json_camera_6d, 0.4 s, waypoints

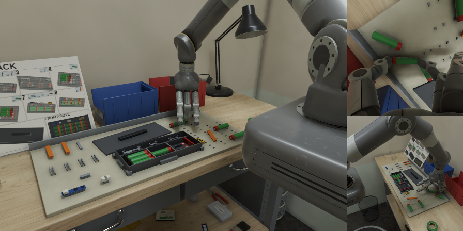R 49 -10 1046, -1 93 36, 4 36 -93, 62, tips 0 -45 176, 30 119 162, 0 41 178, -30 124 157. Base. Camera 436, 1 -92 -39
{"arm": {"position": [0.049, -0.010, 1.046], "rotation": [0.999, -0.008, 0.042, 0.042, 0.355, -0.934], "gripper": 0.062, "thumb": [0.000, -0.045, 0.176], "index": [0.030, 0.119, 0.162], "middle": [0.000, 0.041, 0.178], "ring": [-0.030, 0.124, 0.157]}, "base": [0.000, 0.000, 0.000]}

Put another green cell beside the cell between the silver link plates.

{"arm": {"position": [0.046, -0.024, 1.031], "rotation": [1.000, 0.005, 0.010, 0.008, 0.355, -0.935], "gripper": 0.046, "thumb": [0.000, -0.037, 0.175], "index": [0.030, 0.110, 0.169], "middle": [0.000, 0.031, 0.176], "ring": [-0.030, 0.111, 0.168]}, "base": [0.000, 0.000, 0.000]}
